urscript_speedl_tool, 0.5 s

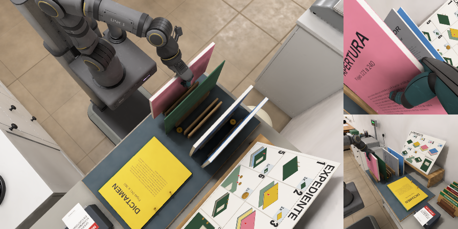R 37 778 371, -6 100 6, 71 9 -70, 7, tips 13 27 104, 19 46 105, 4 46 105. Base. Camera 1833, 0 95 30, 100 0 0

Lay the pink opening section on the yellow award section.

speedl(in_tool([-0.085, -0.003, -0.016, 0.00, 0.00, 0.00]), a=5)
rq_move(255)
set_thumb([0.000, 0.000, 0.000])
set_index([0.000, 0.000, 0.000])
set_middle([0.000, 0.000, 0.000])
set_base([0.000, 0.000, 0.000])
